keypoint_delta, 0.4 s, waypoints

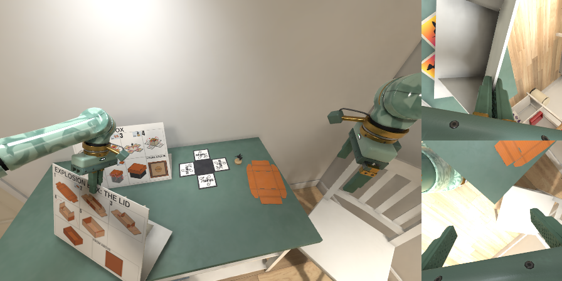R 359 348 280, 0 100 1, 40 -1 91, 110. L -364 460 294, -20 87 -46, -35 -50 -79, 3. Base. Camera 1536, 0 66 75, 100 0 0

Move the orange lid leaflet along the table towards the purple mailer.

R500500500 L411500475469501520473497508 B500500500
